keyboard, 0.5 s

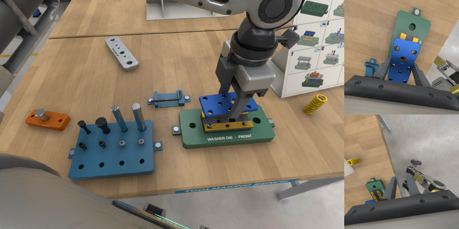R 364 189 49, 0 100 1, 8 0 -100, 27. L 130 296 249, 1 100 0, 16 0 -99, 58. Base. Head 20 54. Camera 406, 0 81 58, 100 0 0

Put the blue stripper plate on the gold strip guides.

L> d11 f32 s6 e3 x10
